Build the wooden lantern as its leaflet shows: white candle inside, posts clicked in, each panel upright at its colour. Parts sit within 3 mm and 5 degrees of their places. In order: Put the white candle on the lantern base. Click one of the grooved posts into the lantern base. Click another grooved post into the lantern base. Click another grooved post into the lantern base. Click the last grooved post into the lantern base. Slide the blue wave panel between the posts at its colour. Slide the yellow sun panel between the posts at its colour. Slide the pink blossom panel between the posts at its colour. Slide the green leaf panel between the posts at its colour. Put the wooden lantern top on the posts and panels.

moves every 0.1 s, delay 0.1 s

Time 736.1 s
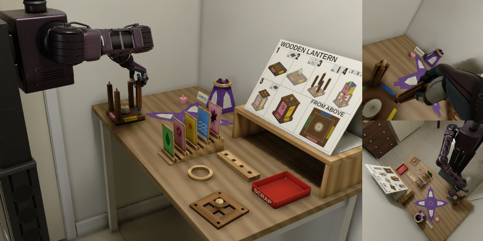C525 R456638630502600500589499546014t512526604i520553605m505554605r492533551l483532545e466574562

hold
hold
hold
hold
hold
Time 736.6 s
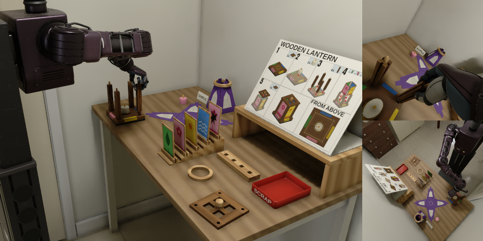C525 R456641630502600501589498546014t512526604i520553605m505554605r492533551l483532545e466576561

hold
R499500499
R500500498
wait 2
R499499500
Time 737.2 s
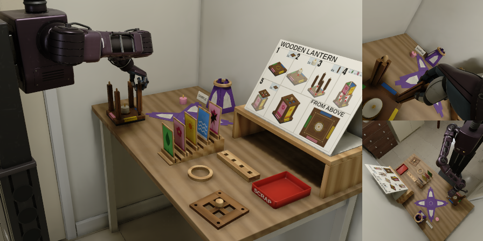C525 R456641630502600501589498546014t512526604i520553605m505554605r492533551l483532545e466576561

hold
R498499500499501499500
R497500500499502499500e495497504
R497502500499502499500e494497505
R498503500e496501503
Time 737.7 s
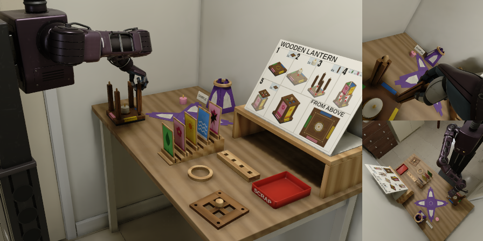C525 R456642630503600500589498545014t512526604i520553605m505554605r492533551l483532545e464576562

R499504500e498504500
R499505499e500506498
R499506499
R499506499
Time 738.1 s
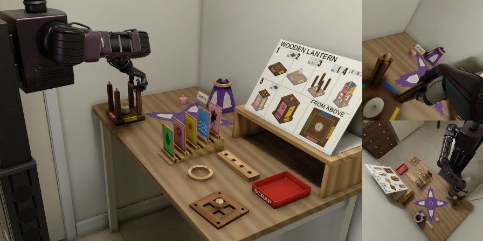C525 R456643630503600499590498544014t512526604i520553605m505554605r492533551l483532545e464577562

R499504500
hold
hold
hold
R500511500500500502500e499516496
